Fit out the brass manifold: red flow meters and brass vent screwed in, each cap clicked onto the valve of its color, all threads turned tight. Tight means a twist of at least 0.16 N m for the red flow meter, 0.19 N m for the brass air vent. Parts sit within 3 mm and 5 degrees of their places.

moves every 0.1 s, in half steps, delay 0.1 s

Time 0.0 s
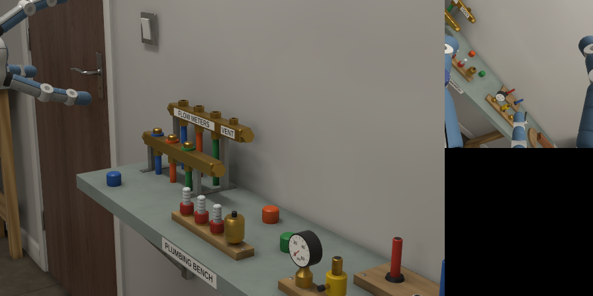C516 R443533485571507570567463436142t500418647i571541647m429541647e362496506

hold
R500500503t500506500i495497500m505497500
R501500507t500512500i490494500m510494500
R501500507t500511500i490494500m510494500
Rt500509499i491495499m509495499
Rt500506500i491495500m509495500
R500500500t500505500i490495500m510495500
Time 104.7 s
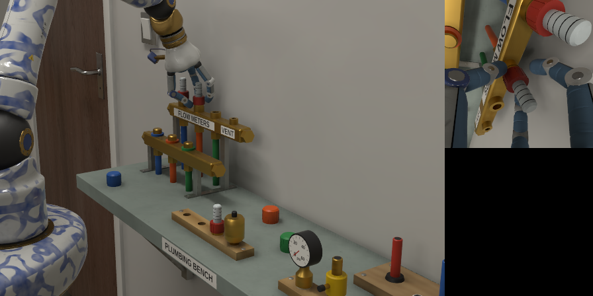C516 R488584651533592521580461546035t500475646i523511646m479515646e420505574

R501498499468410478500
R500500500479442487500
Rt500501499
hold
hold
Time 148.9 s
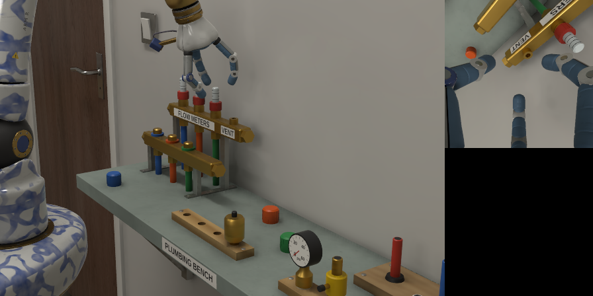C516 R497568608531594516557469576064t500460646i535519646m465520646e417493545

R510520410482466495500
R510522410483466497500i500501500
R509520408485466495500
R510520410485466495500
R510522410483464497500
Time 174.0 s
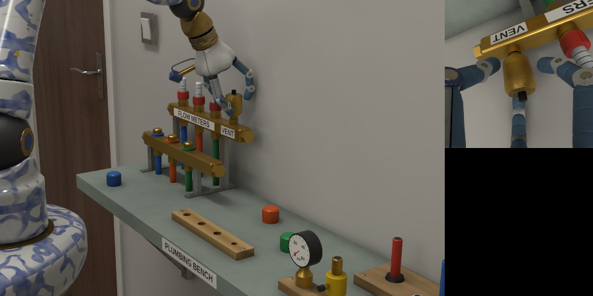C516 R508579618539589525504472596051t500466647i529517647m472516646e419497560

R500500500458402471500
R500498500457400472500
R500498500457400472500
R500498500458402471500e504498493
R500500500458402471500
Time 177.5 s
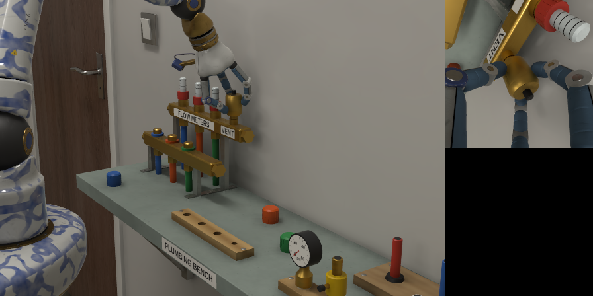C516 R508579618537590524578456545034t500475645i521514647m480515646e416499565

R501504501542598526500
R501504501542596526500
R500504500543596528500
R500504500543598528500e481516529
R499504501543598528500t500512496i482495492m510488495
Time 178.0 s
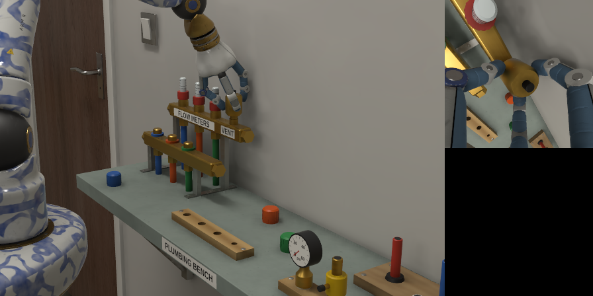C516 R508579618538590524580481443034t500473646i523512647m482512643e411503574

R499506504542596526500
R500506503541590525500
R500506503527558516500
Rt500512495i485493493m512489495
hold
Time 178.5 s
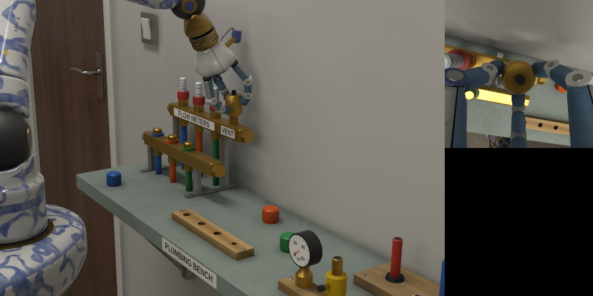C516 R508579618538589524533511406034t500473647i520514646m479511644e407507579

R503506506503500500500
Ri486492494m512490496
hold
Rt500510496i490494495m509492497
R501504504501496499500t500503499i496498499m503497499
R501502504500492497500t500499500i500501500m499500500
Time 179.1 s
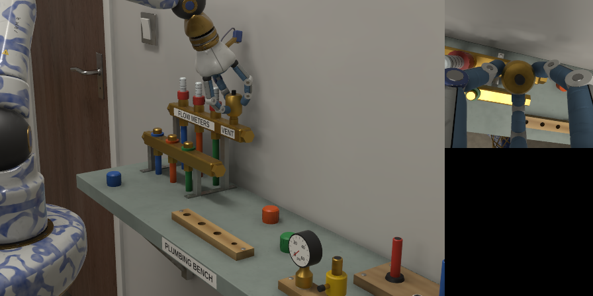C516 R508579618538590524533511406034t500473647i521514646m479511644e408507580

R501502504494482494500t500499500i501500500m499501500
R501504504487468490500t500498500i502500500m499501500e504496493
R500504503476440481500t500497500i502500500m499501500
R501502501465414475500t500495500i505502500m497503501
R501500499459400472500i506501500m496504502
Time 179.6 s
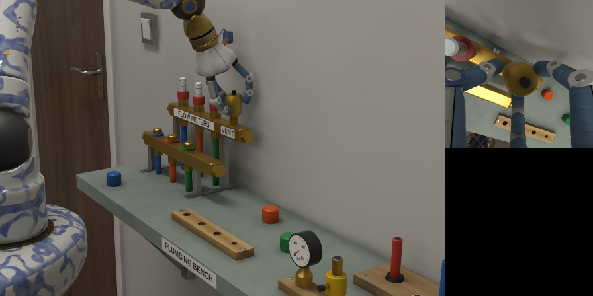C516 R508579618538589525562495421041t500470647i523516647m475512644e408506577

R500500500458398471500t500498500m495505502
R499500501458400471500m497502501e515484472
R500498500458402471500
R500500500458402471500
R500500500458402471500
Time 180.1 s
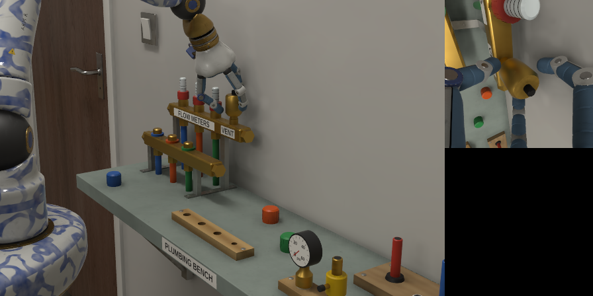C516 R508579618538589524591459509050t500467647i528517647m471516646e413501569

R500498500458402471500
R500498500458400471500
R499498499458402471500
R499500499458402471500
R500500500458402471500e510498487
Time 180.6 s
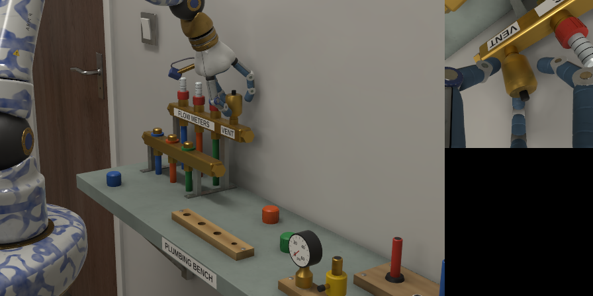C516 R508579618539589524532462587050t500467647i529517647m471516646e417498562

R501498501457400472500
R499498501457400472500
R500500500458402471500
R500500500458402471500
R500498500458402471500
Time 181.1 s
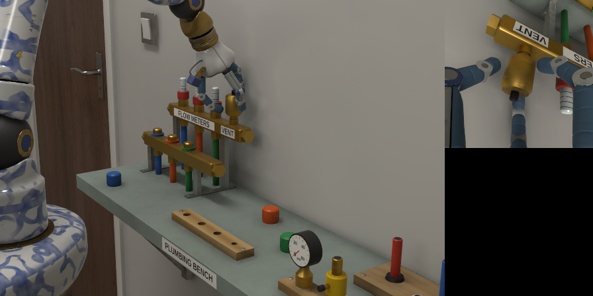C516 R508579618538589525436507576050t500467647i529517647m471516646e421497557

R500498500458402471500
R500500500458402471500
R500500500458402471500
R499500499461408474500
R499500499475442483500
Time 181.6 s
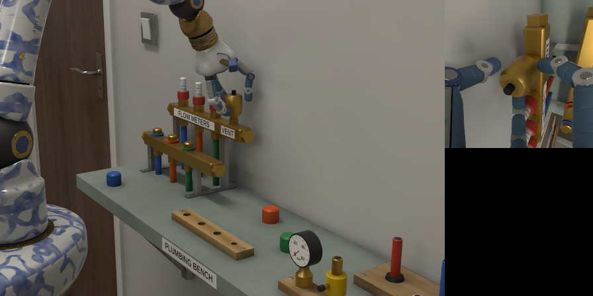C516 R508579618538589525409541491050t500467647i529517647m471516646e423496554

R500500500490478493500
hold
hold
R500502500501502501500t500503500i498498500m502500501
R500504500501504501500t500505500i496497500m504498501
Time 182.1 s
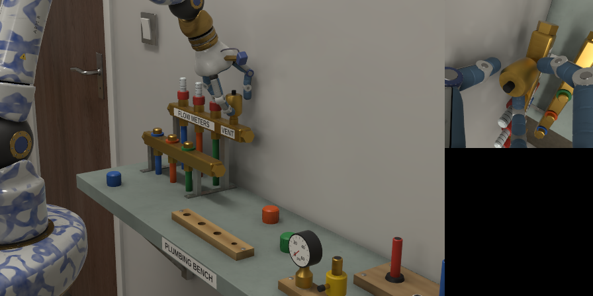C516 R508579618538589525412543480050t500467647i529517647m471516646e424496554

R500502500501504501500t500505500m504498500
R500500500503506503500t500505500i496498500m505497500
R500500500506510503500t500501500i496498500m505497500
R500500500507516504500i499500500m505497500
R500500500511526509500m505497500
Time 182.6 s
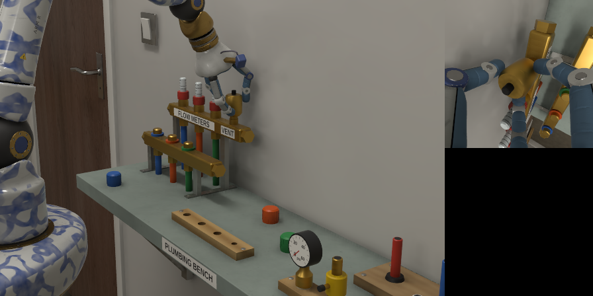C516 R508580618538589525410542487039t500472647i525514647m477513647e424497554

R500500500517540512500t500504498i495498498m504498498
R500500500528564517500t500510497i488494496m510494495e488500511
R500500500536584523500t500512496i484492494m514491493
R500500500541594528500
R500500500542596529500t500511496i482494493m516489492
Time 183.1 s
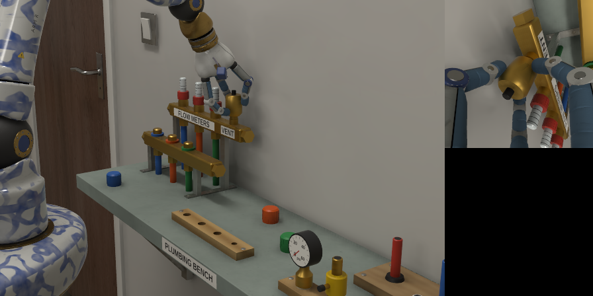C516 R508580618538589525414525545035t500475646i525511646m479513647e422497556

R500498500542596529500t500509497i484497495m514489492
R500498500542596529500i484498495
R500498500543598528500i484499495m515488491
R500498500542598526500i482500494m516487490e486504517
R500500500543596528500t500510496i481498493m517484489
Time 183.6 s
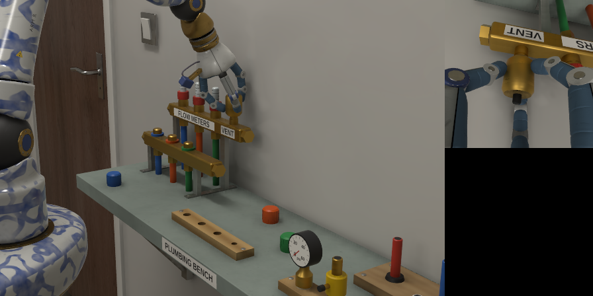C516 R508580618538589524482482597035t500475646i523511646m480516647e420497559

R500500500542592526500t500513495i481496493m516480488
R499500499531572520500t500515494i483494493m514478488
R500500500496490496500m511476489
R499500501i480493492
R500500500494482494500
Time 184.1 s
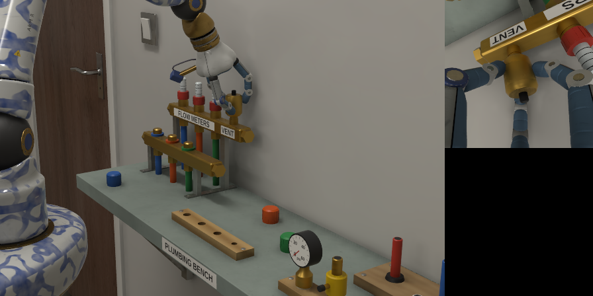C516 R508579618538589523522466591034t500474646i520515646m479513647e418498562

Ri486490492m517485489
Ri486490493m519485489
Rt500517493i484488491m522484486
R500500500503500500500t500522490i478484486m528481481
R500500500503502500500t500523490i477483485m529480480
R500500500504506501500t500521491i479484487m527481482
R500500500504508501500t500516494i485487491m521484487
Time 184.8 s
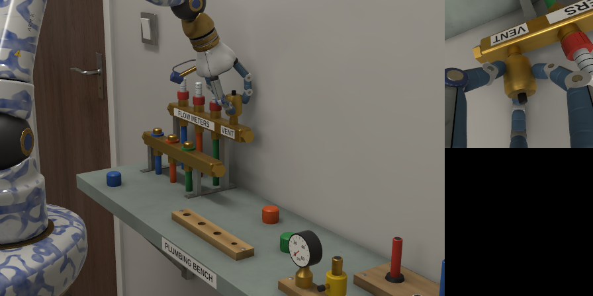C516 R508580618538590524523466591033t500475646i519515646m479512647e419498562

R500500500508514503500t499517493i484486490m522483486
R500500500510520504500t499519492i480485488m524481484
R500500500511524506500t499522490i477484485m526479481
R500500500513526507500t499523490i474484484m526478480
R497500500511520506500i473486484m524477480
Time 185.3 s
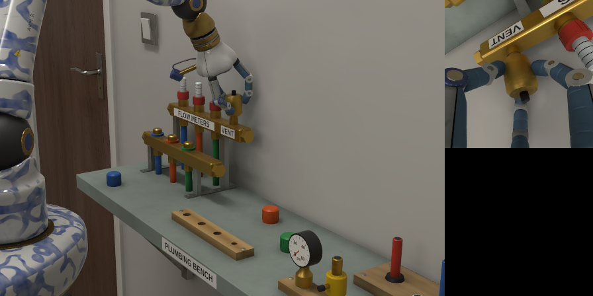C516 R509579618538590523540461583033t500474646i523511646m484515646e418499563

R499500501496490496500m522475481
hold
hold
R497500500503502500500
hold
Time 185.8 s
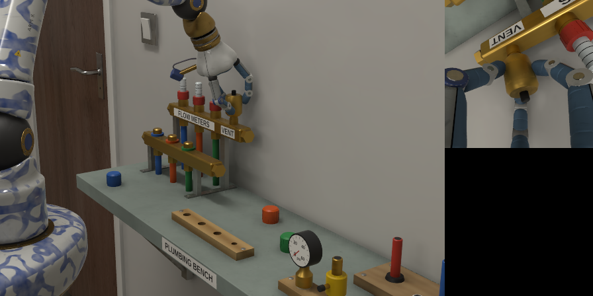C516 R509579618538590523536463586033t500474646i522512646m483514646e418499563

R497498500t500512496i485493494m513488492
R497496500t500499500i499500500m500499500
R494488497i501500500m499500500
R489474494t500499500i501501500m499500500
R482452490t500499500i501501500m500500499
R473428487501504501500t500497500i502501500m501500499
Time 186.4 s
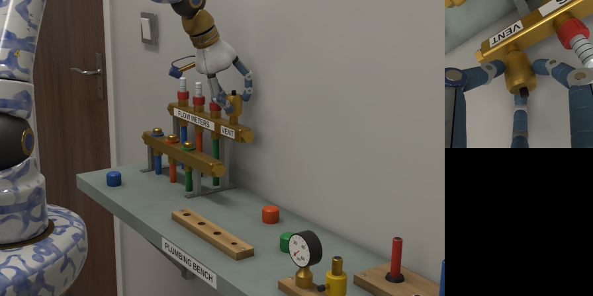C516 R508577618538590523537463585039t500473646i524513647m478516648e418498561

R466414491504510504500t500497500i503502500m497501499
R458408499506514506500m494502500
R450422523506516506500t500498501m494501500
R441448554504516507500i501501500m496500500
R443484580504516507500
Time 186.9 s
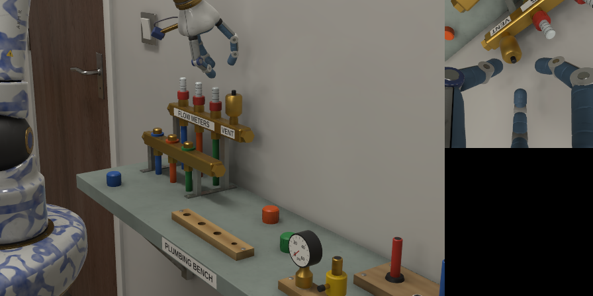C516 R498556618537590524545460580045t500469646i527515647m475517647e413494550

R452516591504516507500
R463542588506516506500e485526576
R475564583507516507500
R485576570507514507500
R498584555507514507500
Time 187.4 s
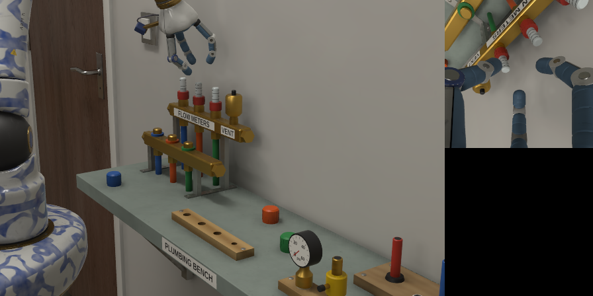C516 R486562640535591522559460570047t500468647i527516647m473516647e409499566

R506580538507516504500
R508570526507516504500
R510554513506514506500
R508540506504510504500
R506524503503506503500
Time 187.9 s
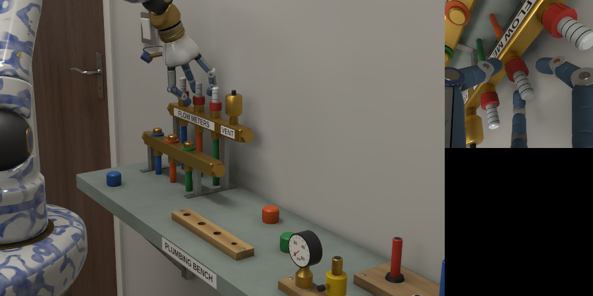C516 R487581650534592521570460559047t500468647i527516647m473516647e410506578

hold
hold
hold
R500498500t500506500i496497500m504497500
R501496501
R503496500500502500500t500506500i495497500m504497500
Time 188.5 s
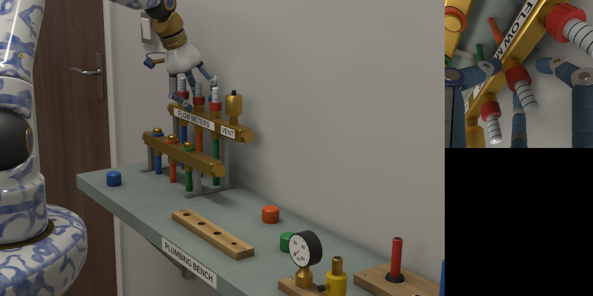C516 R488584650533592522572461557043t500471647i526515647m474515647e411507580

R501496499t500506500i495498500m504497500
Rt500503500i495498500m504497500
Rt500500499i495498500m504497500
R500500500501502501500t500500499i495497500m505498500
Ri496497500m505498500
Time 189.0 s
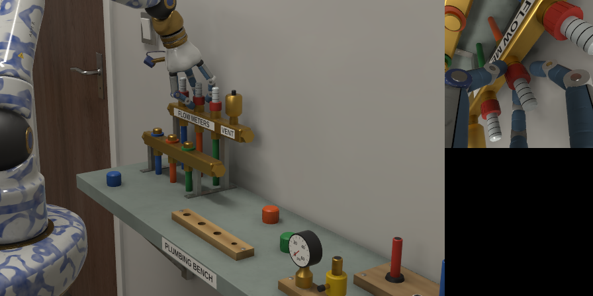C516 R488583650533592521573461556031t500475647i520512647m480511647e411507580

Ri495497500m505498500
R500500500500502500500i499499499m501499499
R500500500503508500500t500510496i488493494m511493494
R500500500506514503500t500519492i478487486m522487486
R500498500507518504500t500524488i472484480m528484480
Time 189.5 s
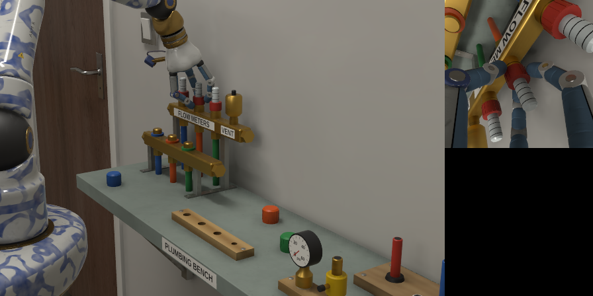C516 R488584650533592522575460553026t500475647i516509647m483510647e411507580

R500498500507518504500m527483481
R499498501507518504500i472485480
R499498501506516503500i471486480m524482482
R499498501504510501500
hold
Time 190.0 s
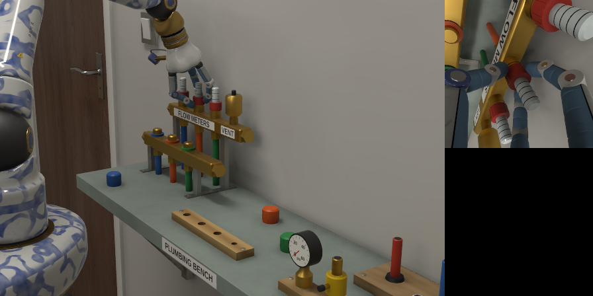C516 R488584650533592521584461539023t500477646i517507646m487511646e410508581

hold
R499494501t500511495i483493491m512489492
R499490501t500500501i499500500m501500500
R494478500t500499500i501500500m499500500
R492460497t500499500i501501500m499501500
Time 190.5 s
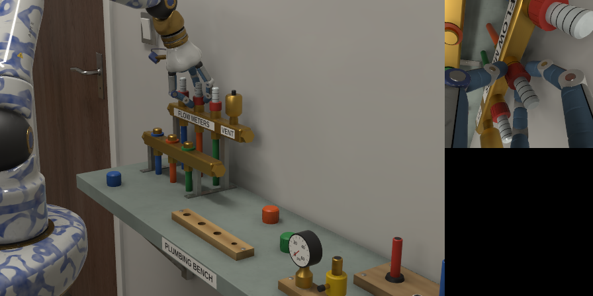C516 R488583650533592521584461537026t500475647i518507647m485512647e410508581

R487438493500498500500t500499499i501501499m500501499
R485420490t500495500i506505500m494503500
R483406488499494499500t500492500i509507500m490504500e489482474
R478398491497492497500t500494500m490503500
R472400502496492499500t500498500
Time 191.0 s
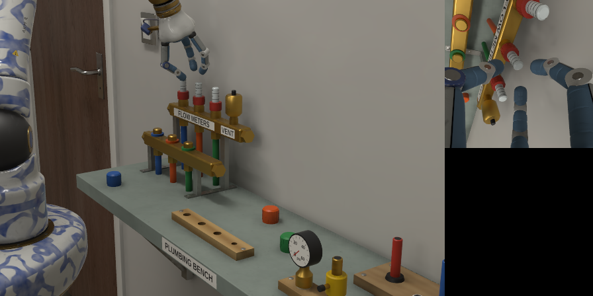C516 R483560648533592522582460541043t500469646i525513647m477515646e407503573

R467414515496492499500i502502500
R467474538496492499500t500501501
R468536556496492499500i500501500
R479578559497492497500
R491592551497492497500
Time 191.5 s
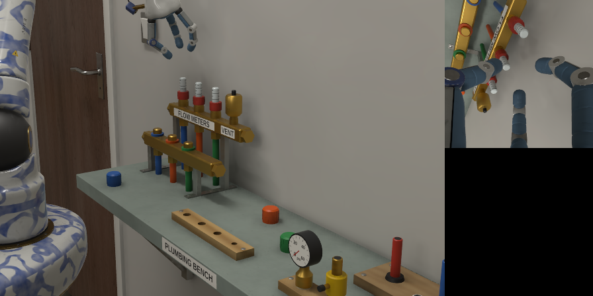C516 R475558658533592521578460548046t500469647i527515647m474516646e406506579

R499594537499492499500
R508590528499492499500
R511578520499490499500
R510562513499490499500
R507546507499494499500
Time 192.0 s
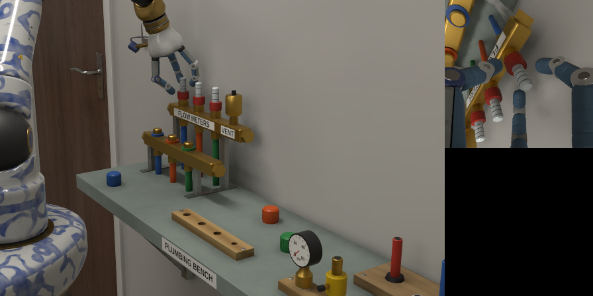C516 R477580665533592522574461555046t500469647i527515647m474516646e408513586

R507530504499496499500
R504514501
hold
hold
hold
R500498500t500503500i498499500m501499501
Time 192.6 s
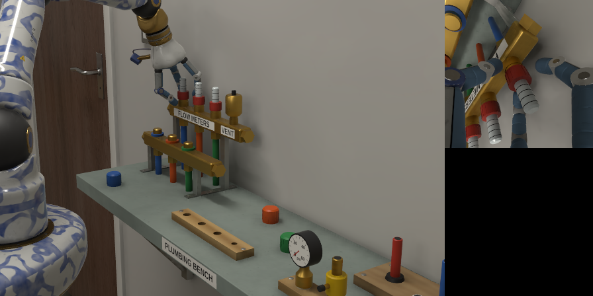C516 R478584666533592522572461557046t500469647i527515647m474516646e408514588

R500496500t500506500i496498500m503497501
Ri496498500
R500496500t500506500i496498500m505497500
R500498500500502500500t500506500i496497500m505497500
R500498500t500500499i496497500m505497499
Rt500500499i496497500m505497500
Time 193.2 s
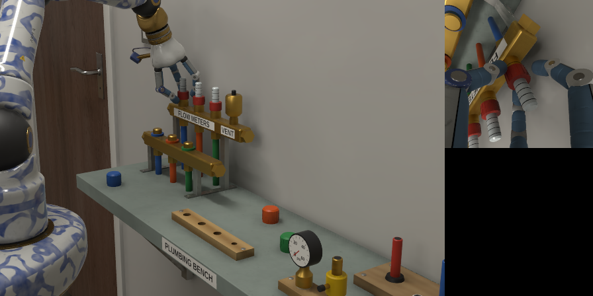C516 R478584666533592522573461556034t500475648i522513647m478512647e408514588

Ri495498500m505497500
R500500500501502501500i495498500m505498500
R500500500501504501500i495498500m501499500
R500500500503510503500i499499500m502499499
R500500500506516503500t500510496i489494494m513492493e490506507
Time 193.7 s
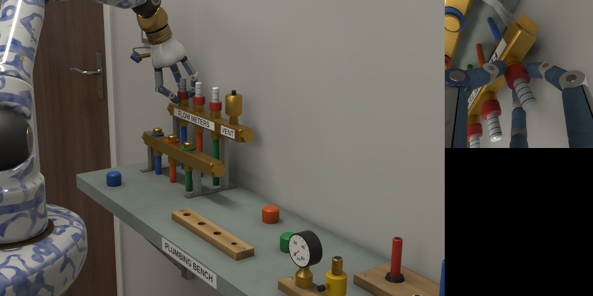C516 R478583666533592521574461554027t500474647i517510647m483510648e408514588

R500500500507520504500t500517493i481489488m521487487
R500500500508522506500t500517493i479489487m522487487
R500498500510524507500t500517493i478489487m522485486
R499498501508524506500t500519491i474489484m523483484
R499498501506516503500t500522490i471489481m524481482
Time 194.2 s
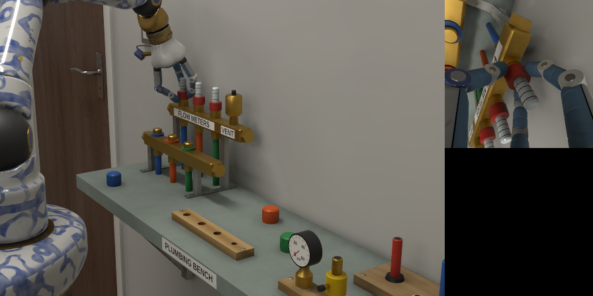C516 R478584666533592521584461538023t500477646i517507646m487511646e407515589

Rt500523489i469489480m524479481
Ri468489479m523479481
Rt500522489m522478481
Rt500517493i476490486m518483487
R497496503t500506498i491497496m506494496
R497492503t500499500i501500500m500501500
R496478501t500499500i501501500m499500500
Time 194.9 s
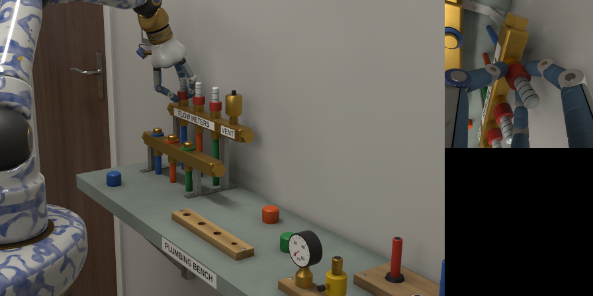C516 R478584666533592521587462532024t500477646i518507647m488512646e406515589

R492462497t500498500i501501500m499500500
R482444487500496500500t500498500i502501500m500500499
R469438477497488500500t500494500i507505500m493503500
R447466459493480501500t500489500i511508500m486505500
R425502445491476503500t500486500i513510500m483506500
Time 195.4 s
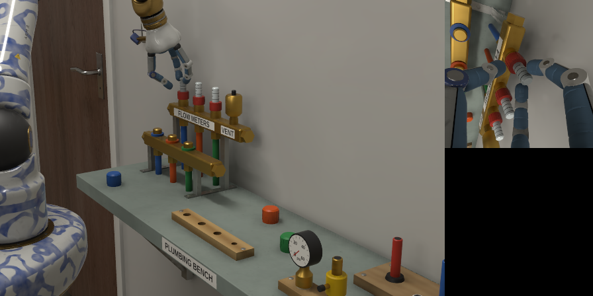C516 R474573664532592522586462535031t500473646i521508647m484513646e405511584

R415524438491474503500t500491500i509508500
R415530435491472503500t500497500
R418536438491472503500t500501500m497501500e483466428
R418542441491472503500e490472432
R420550443491472503500e500476439
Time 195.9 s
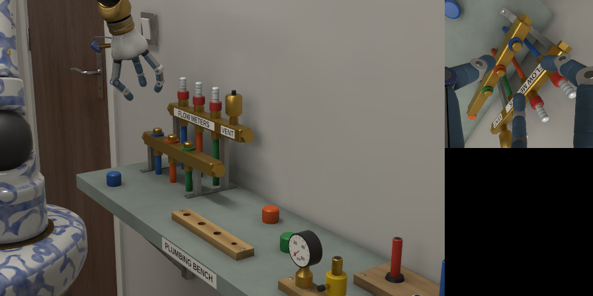C516 R453578648525594523575466557061t500461646i533519647m468519647e398499564

R426558444493472501500e505480448
R434568449494472503500
R441576457494472503500
R458580468494472503500
R473576481494474503500
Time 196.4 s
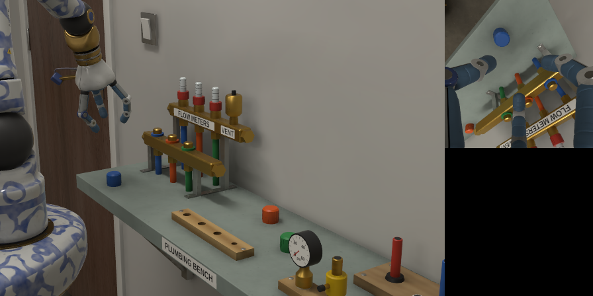C516 R432597633517596524556471578061t500462646i533519647m467519647e398495553

R487560490497478503500
R496540496499484501500
R500520497499490501500
hold
hold
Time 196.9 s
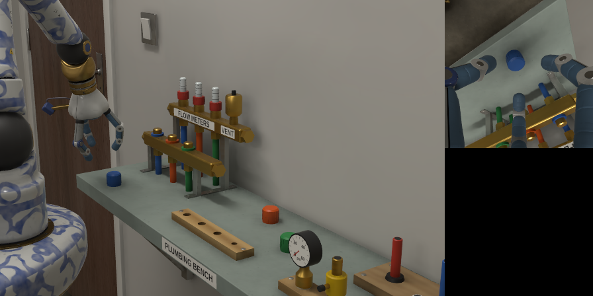C516 R430609631512596523544474586061t500462646i533519647m467519647e398496558

hold
R506510503t500505500i495498500m504497500
R513524507
R522544512t500505500i495497500m504497500
R529556513t500505500i496497500m504498500
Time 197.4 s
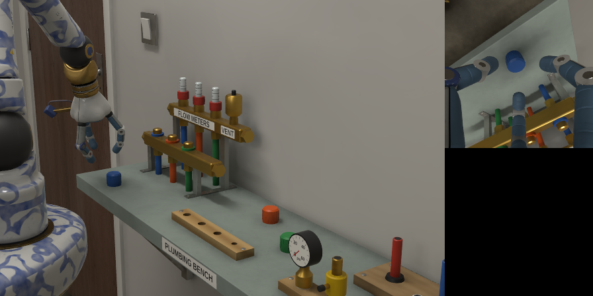C516 R431611632512597523544474586054t500465646i530518647m470517647e399497561

R531558512t500505500i496497500m504498500
R524552510t500504500i495497500m504498500
R514540506t500504500i495498500m504498500
R507528504t500504500i495498500m504498500
R504514501t500504500i495497500m504498500
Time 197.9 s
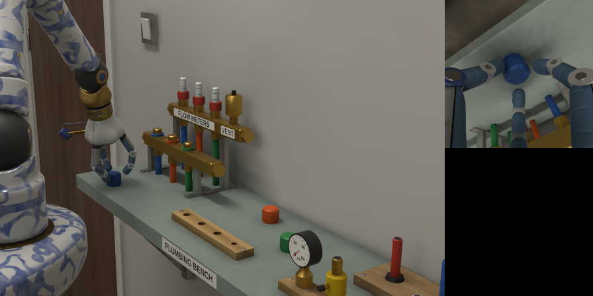C516 R437625635512597523544474586040t500472646i524514647m475514646e403503573

Rt500504500i496497500m504498500
R500500500t500504500i495497500m504498500
Rt500499500i499499499m501500500
Rt500508497i489493494m511494495
Rt500516492i479487487m521488488
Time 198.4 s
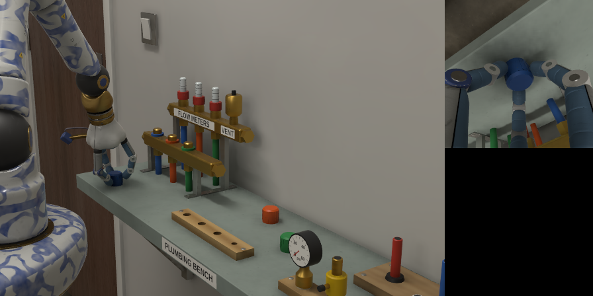C516 R438627635512597523544474586032t500476647i520512647m479512647e403504575

Rt500523489i472484482m527484483
Ri473485483m526485484
R500496500500502500500t500521490
R501484501500506500500i474485484
R504466504499512501500
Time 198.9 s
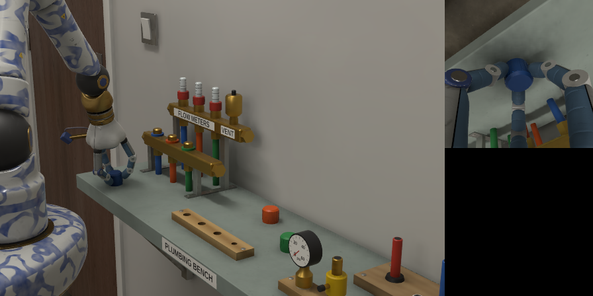C516 R438626635512597523545474586028t500478646i518511646m480511645e403503574

R515444513499520501500
R529426525499526501500
R543418539497528503500
R554420548497528503500
R561426552499528501500e498520530
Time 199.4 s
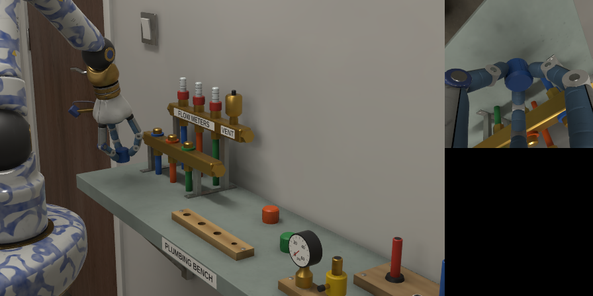C516 R443611640514597520560476577028t500478646i518510646m480511645e399502572

R564430552500528500500
R561440552500528500500
R556456549500528500500
R540484536500522500500
R522506520500516500500
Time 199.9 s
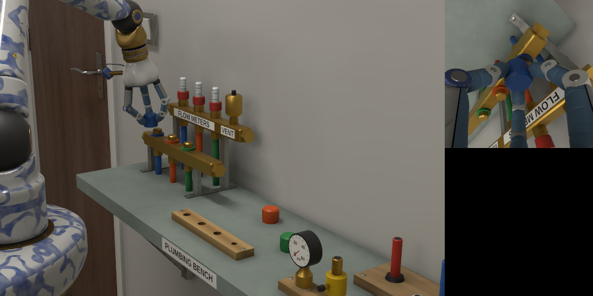C516 R460594653518597514578477559028t500478646i518510646m480511645e402509582

R511510509
hold
hold
hold
R497504497499500501500
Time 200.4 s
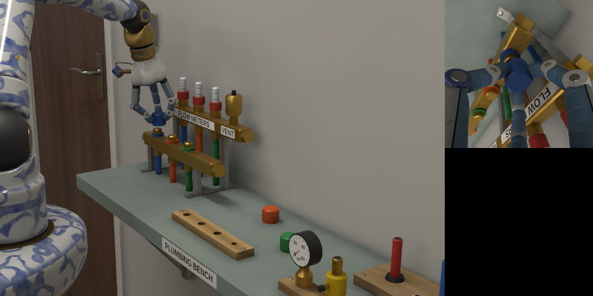C516 R463595656519597513582477553028t500478646i518510646m480511645e403512586

R494510497496500504500
R496510499
R500510500
R501514499m526487484
R500518500
